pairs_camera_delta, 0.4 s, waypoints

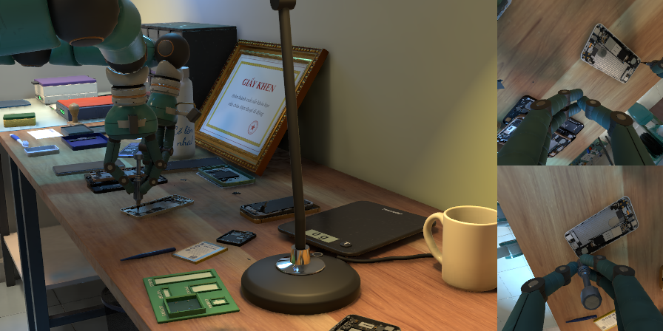R -200 35 1219, 3 97 25, 96 -10 25, 3, tips 0 -10 144, 12 8 146, -12 12 145. L -194 3 1367, -18 98 1, -34 -5 -94, 0, tips 0 4 144, 12 -4 146, -12 -5 146. Base. Camera 391, -2 -97 -25

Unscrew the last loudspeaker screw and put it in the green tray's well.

R: position x=-4 y=+3 z=-3 rotation rx=-1.6 ry=-48.8 rz=-12.5 grip=-3 thumb thumb_x=+0 thumb_y=+20 thumb_z=-11 index index_x=+0 index_y=-11 index_z=-5 middle middle_x=+0 middle_y=-20 middle_z=-10 | L: position x=+1 y=+0 z=+0 thumb thumb_x=+0 thumb_y=-1 thumb_z=-1 index index_x=+0 index_y=+2 index_z=-1 middle middle_x=+0 middle_y=+1 middle_z=+0 | base forward=+1 left=+0 turn_left=+0.0
